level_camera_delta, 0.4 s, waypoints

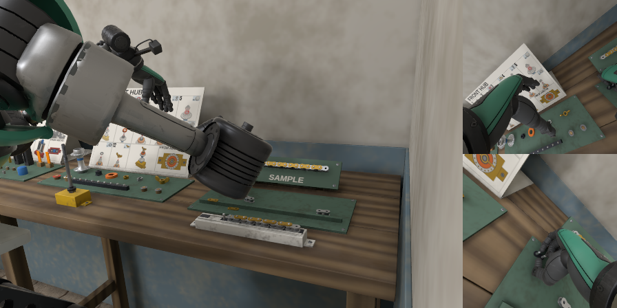R -36 369 914, -1 100 0, 33 1 95, 6, tips 18 32 107, 18 62 108, 6 44 74, -10 40 66, -22 39 59. L -218 147 989, 0 100 0, -43 0 -90, 96, tips 15 12 123, 21 -106 124, 4 -106 125, -13 -107 122, -28 -104 102. Base. Camera 370, -2 28 96, 100 6 0

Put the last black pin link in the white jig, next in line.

R500500500500500500495t500503498i501494498m500500500r499500499l500500500 B500500500
